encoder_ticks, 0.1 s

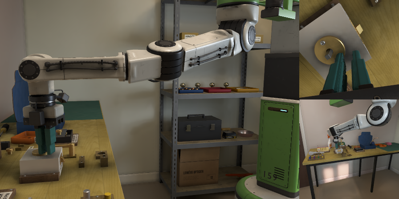R joints -11 75 75 42 -70 -90 -73, 954 -157 80, -3 0 -100, -69 72 2, 14. Torso joints 389. Base. Camera 1176 594 318, -61 -78 -13, -79 61 1
1926,2896,2900,2525,1255,1025,1217,14,389,0,0,2048

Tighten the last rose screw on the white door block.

1927,2899,2900,2515,1266,1044,1214,17,389,0,0,2048
